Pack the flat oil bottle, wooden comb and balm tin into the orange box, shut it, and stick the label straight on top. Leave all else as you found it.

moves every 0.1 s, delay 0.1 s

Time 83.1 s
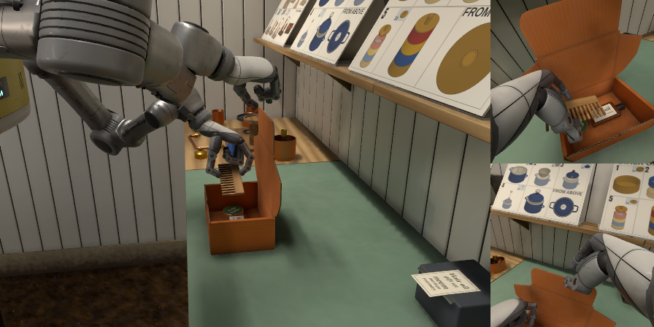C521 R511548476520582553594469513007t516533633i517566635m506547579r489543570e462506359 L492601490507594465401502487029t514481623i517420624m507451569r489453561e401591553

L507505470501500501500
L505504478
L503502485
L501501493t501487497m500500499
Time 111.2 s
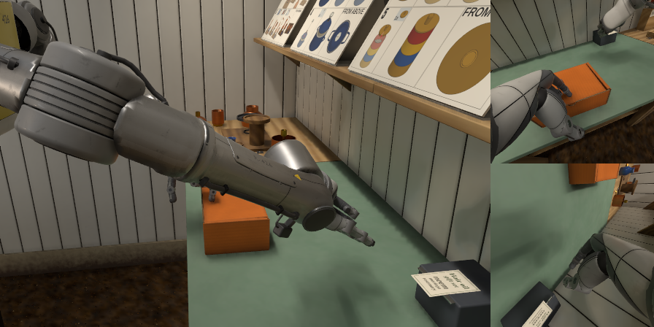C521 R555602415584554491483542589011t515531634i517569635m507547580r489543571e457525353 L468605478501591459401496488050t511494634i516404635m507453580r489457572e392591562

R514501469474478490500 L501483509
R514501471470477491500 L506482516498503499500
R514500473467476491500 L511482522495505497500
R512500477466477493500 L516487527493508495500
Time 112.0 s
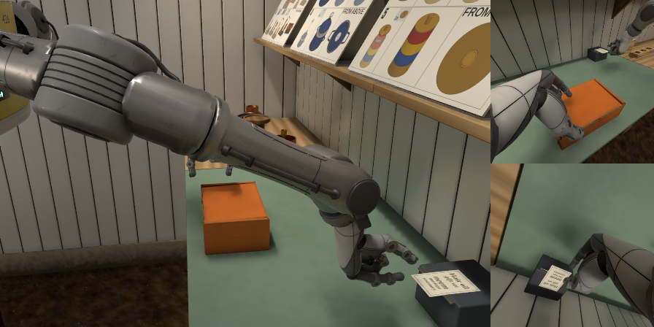C521 R565603396592537513463593501011t515531634i517569635m507547580r489543571e462518360 L481595495500583444401506509050t511494634i516404635m507453580r489457572e390577583

L522495531489511492500
R498498501499500500500 L520495528490510493500
L518496525492509493500e512462524
L514497519494507495500e514466518
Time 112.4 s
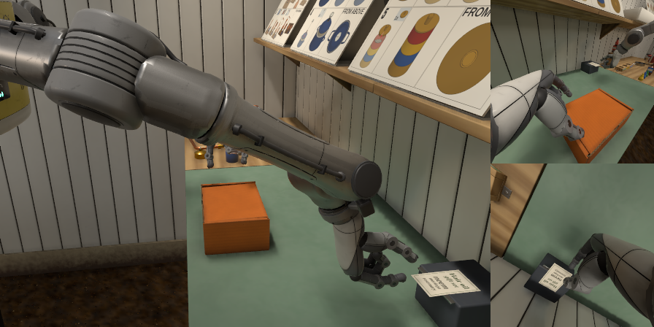C521 R565602396592537513463593495011t515531634i517569635m507547580r489543571e463516361 L490593507498575433404518523050t511494634i516404635m507453580r489457572e392562594

L510497514495504496500e512475511
L505498508
hold
L499499500500500500500
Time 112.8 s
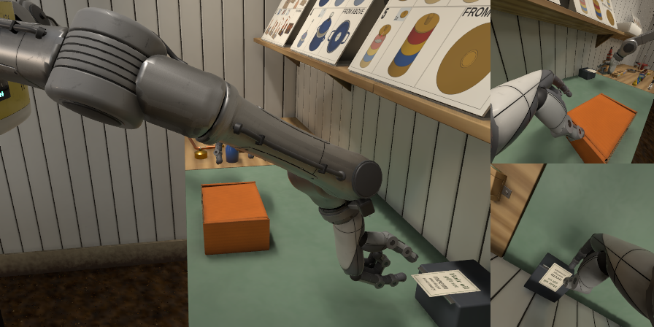C521 R565602397592537513463593495011t515531634i517569635m507547580r489543571e463516361 L493592510498571430406523525050t511494634i516404635m507453580r489457572e394555598

hold
R499499500
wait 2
L499499499
L499499498
hold
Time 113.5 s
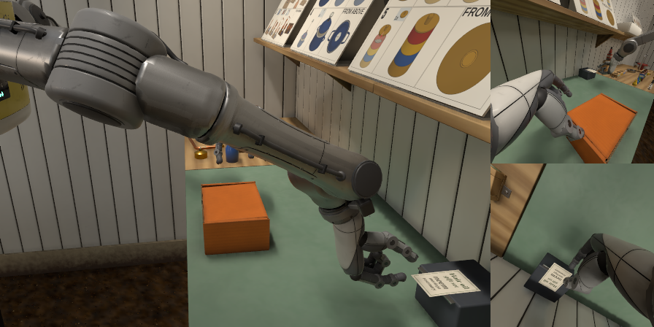C521 R565602397592537513463593495011t515531634i517569635m507547580r489543571e463516362 L493592510498571430406523526050t511494634i516404635m507453580r489457572e394555598

hold
hold
R502507499
R506515498
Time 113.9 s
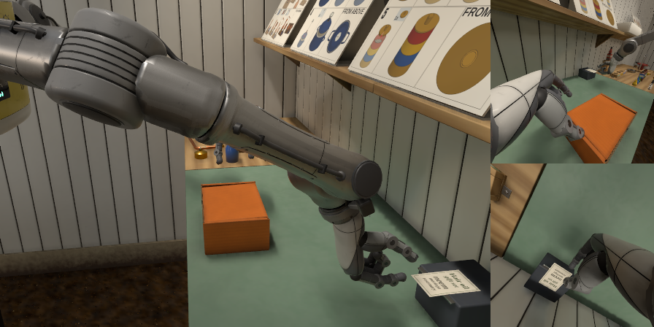C521 R566603397592537513463593495011t515531634i517569635m507547580r489543571e463518362 L493592510498571430406523526050t511494634i516404635m507453580r489457572e395555598

R510517498
R513514499t501502500
R513509500t501505500i500497500
R510504501t501505500
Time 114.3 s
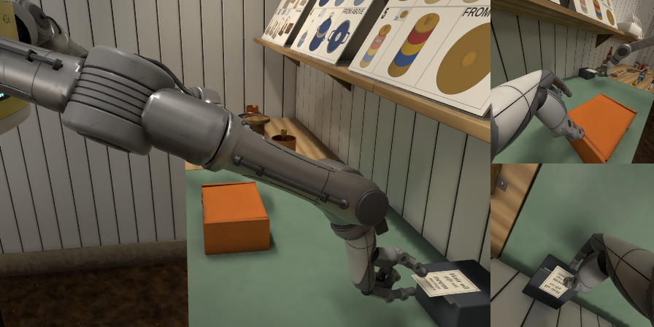C521 R572610396592538513463593495009t516533634i517569635m507547580r489543571e464527368 L493592510498571430406523526050t511494634i516404635m507453580r489457572e395555598

R504501501t501505500i500496500
Rt501504500i500496500
Rt501504500
R499498499t501504500i501496500
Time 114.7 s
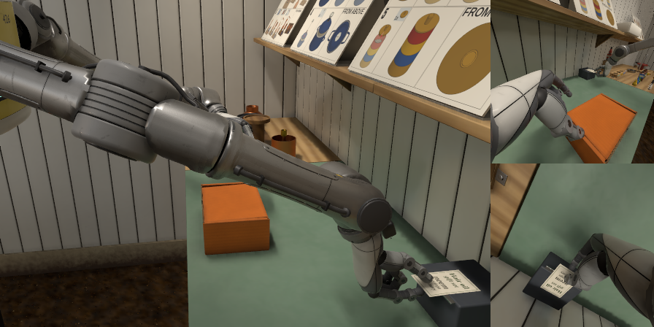C521 R573611396592537513463593495000t517539634i517564635m507547580r489543571e464529370 L493592510498571430406523526050t511494634i516404635m507453580r489457572e394555598

Rt501504500i501496500
Rt501504500i501496500
Rt501504500i500496500
Rt501503500i500496500
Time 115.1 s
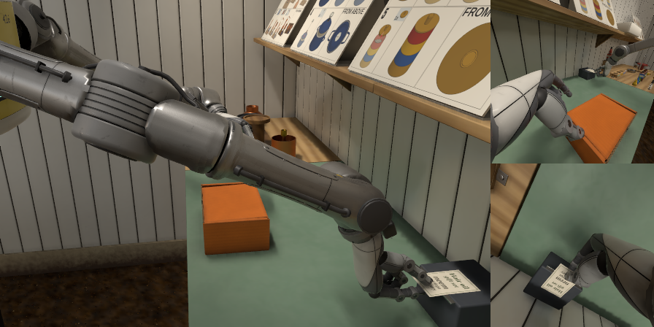C521 R573611396592537513463593495000t517543635i518560636m507547580r489543571e464529370 L493592510498571430406523526050t511494634i516404635m507453580r489457572e395555598

Rt500499500
R498498500t501513495i502488495m500500499r500500499
R497496500t503526488i505476488m500500496r500500497
R495494499t505536481i507469481r500500497
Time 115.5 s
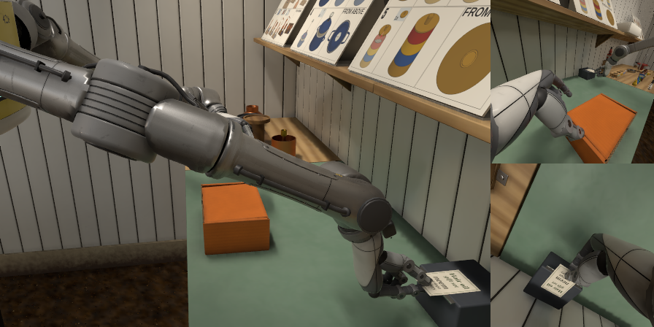C521 R573610396592537513463593495000t518545634i518556635m507547578r489543570e464529370 L493592510498571430406523526050t511494634i516404635m507453580r489457572e395555598

R493492499t504535481m500500497r500500497
R490490498t504535481m500500497r500500497
R490487499t504534482i506470483m500500497r500500497
R489487498t504533482m500500497r500500497
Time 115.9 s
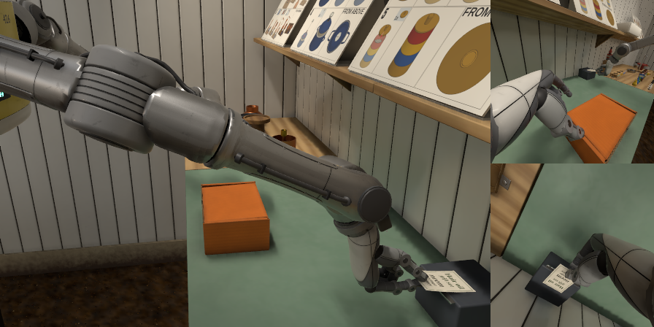C521 R570606396592537513463593495000t518546634i518556634m507547574r489543566e464523366 L493592510498571430406523526050t511494634i516404635m507453580r489457572e394555598

R485487498t504533482m500500497r500501497
R479487497t504533482i506469482m500500497r500501497
R472486496t504533483m500500497r500501497
R464487496499500501500t504533483m500501497r500501498
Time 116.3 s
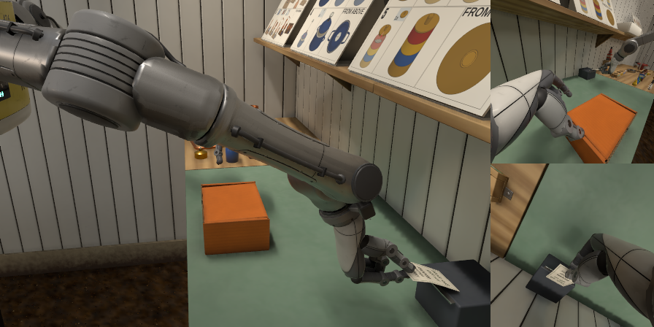C521 R562601395592537513464593495000t518546633i518556635m507547570r489545562e461513358 L493592510498571430406523526050t511494634i516404635m507453580r489457572e395555598

R460488506498500503500t504533483
R459489519497500506500t504533483r500502499
R461492531498500507500t504533483
R464493539499501505500t504533483
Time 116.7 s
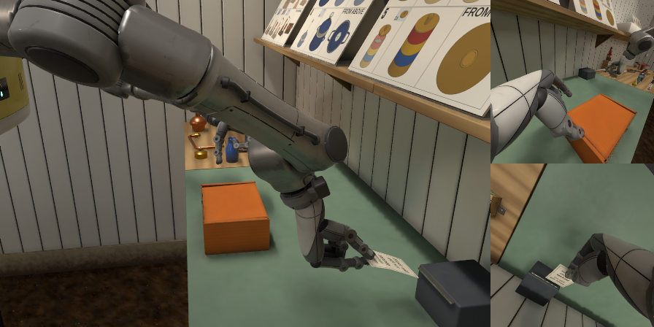C521 R545597402590542512458591493000t518546634i518556635m507548568r489547560e460501356 L493592510498571430406523526050t511494634i516404635m507453580r489457572e395555598

R465493542499501504500t504533483e509485521
R465493543499501504500t503533482e510488524
R464493542500501504500t503533482e509491523
R464493542500501503500t503533482e509492525
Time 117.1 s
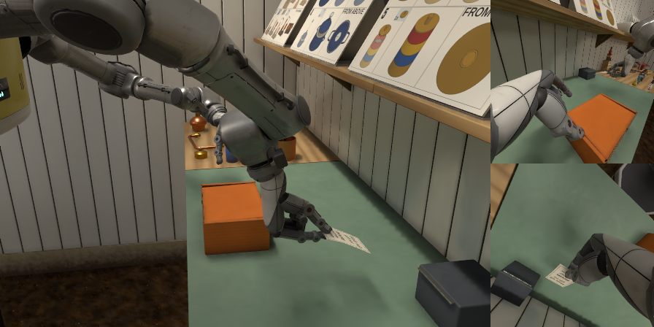C521 R531595420588547511454588493000t518546634i518556635m507548568r489547560e464495364 L493592510498571430406523526050t511494634i516404635m507453580r489457572e395555598

R464493542500501503500t503533482e509494526
R464494542t503533482e509496528
R464494541501500502500t503533482e508497528
R464495541501500503500t503533482e508500530
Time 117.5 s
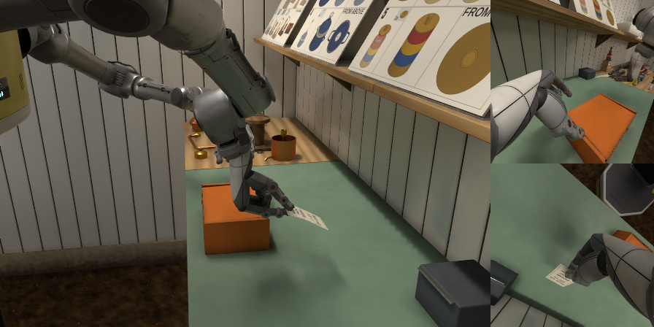C521 R516592438586549510451587494000t518546634i518556635m507548568r489547560e467492375 L493592510498571430406523526050t511494634i516404635m507453580r489457572e395555598

R464495541t503533482e507499531
R463497540501501502500t503533482e507503536 L500499498
R464498540501501502500t503533482e506504536 L505500493
R466498541t503533482e505505538 L511501487
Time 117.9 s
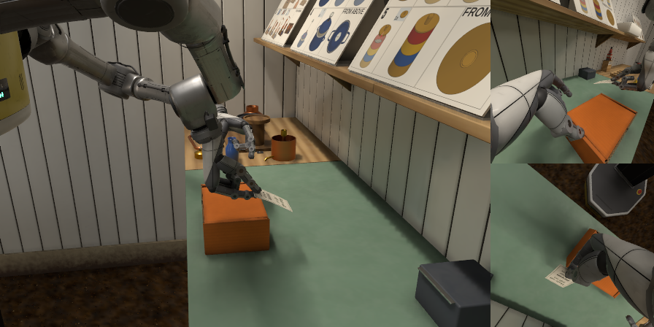C521 R501591456585552510448586495000t518546634i518556635m507548568r489547560e470491389 L494592509498571430406523526050t511494634i516404635m507453580r489457572e396556597

R467501539500500502500t503533482e503507540 L518504481
R469502537t503533482 L523504478
R474503532500499502500t503533482 L523503477
R479504526500499502500t503533482 L520503479
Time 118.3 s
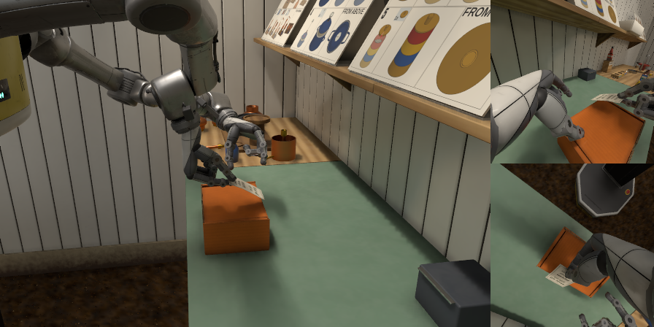C521 R488592473584554510446584495000t518546634i518556635m507548568r489547560e472494406 L503594501498571430406522526050t511494634i516404635m507453580r489457572e405561589

R485504518499500502500t503533482 L515502484
R490504512499499501500t503533482 L510501489
R494502506500499501500t503533482 L504500494
Rt503533482
